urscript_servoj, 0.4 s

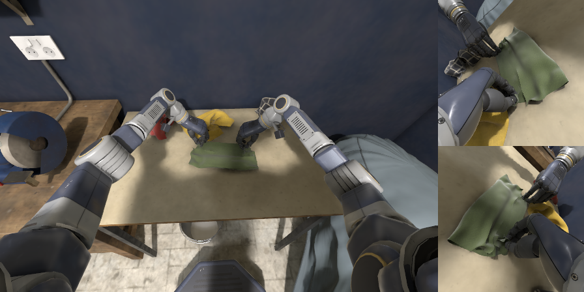R joints 28 61 -59 49 84 -79 -73, 590 -150 820, 0 0 -100, 13 99 0, 0, tips 15 46 124, 21 61 125, 4 59 126, -13 54 122, -28 56 110. L joints 4 72 -64 18 98 -80 -92, 621 56 819, 0 -1 -100, 14 99 -1, 0, tips 14 -45 124, 21 -56 127, 3 -56 126, -12 -48 121, -27 -49 109. Torso joints 546. Base. Head -3 50. Camera 112 -5 1403, 64 -3 -77, -5 -100 0
servoj([0.4875, 1.0591, -1.0370, 0.8633, 1.4601, -1.3763, -1.2721]) # right
rq_move(255) # right
set_thumb([0.015, 0.046, 0.124]) # right
set_index([0.021, 0.061, 0.125]) # right
set_middle([0.004, 0.059, 0.126]) # right
set_ring([-0.013, 0.054, 0.122]) # right
set_little([-0.028, 0.056, 0.110]) # right
servoj([0.0693, 1.2604, -1.1113, 0.3104, 1.7063, -1.3953, -1.6104]) # left
rq_move(255) # left
set_thumb([0.014, -0.045, 0.124]) # left
set_index([0.021, -0.056, 0.127]) # left
set_middle([0.003, -0.056, 0.126]) # left
set_ring([-0.012, -0.048, 0.121]) # left
set_little([-0.027, -0.049, 0.109]) # left
set_torso([0.546])
set_base([0.000, 0.000, 0.0000])
set_head([-0.0543, 0.8716])

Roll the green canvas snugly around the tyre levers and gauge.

servoj([0.4897, 1.0592, -1.0379, 0.8634, 1.4571, -1.3779, -1.2708]) # right
rq_move(153) # right
set_thumb([0.015, 0.018, 0.124]) # right
set_index([0.021, 0.074, 0.125]) # right
set_middle([0.004, 0.074, 0.125]) # right
set_ring([-0.012, 0.069, 0.121]) # right
set_little([-0.028, 0.072, 0.110]) # right
servoj([0.0709, 1.2602, -1.1128, 0.3099, 1.7035, -1.3953, -1.6091]) # left
rq_move(158) # left
set_thumb([0.015, -0.018, 0.124]) # left
set_index([0.021, -0.074, 0.125]) # left
set_middle([0.004, -0.074, 0.125]) # left
set_ring([-0.013, -0.072, 0.122]) # left
set_little([-0.028, -0.075, 0.109]) # left
